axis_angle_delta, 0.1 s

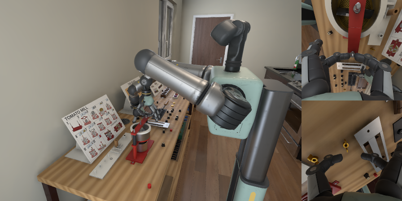R 599 -265 44, -13 -24 -96, -46 -84 28, 41, tips 0 -30 129, 23 103 129, 0 29 130, -23 102 129. L 493 -91 198, 0 0 -100, 100 0 0, 9, tips 0 15 129, 23 -77 145, 0 -11 130, -23 -79 145. Base. Camera 157 804 676, 30 -88 -36, -95 -33 1

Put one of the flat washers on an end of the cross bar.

right position: 0.0 0.0 0.0; thumb: 0.0 0.0 0.0; index: 0.0 -0.1 0.0; middle: 0.0 0.0 0.0; ring: 0.0 0.0 0.0
left position: 0.1 -0.1 -1.0; gripper: 0.0; thumb: 0.0 -0.5 -0.3; index: 0.0 -0.1 0.0; middle: 0.0 0.8 -0.5; ring: 0.0 0.0 0.0
base: 0.0 0.0 0.0
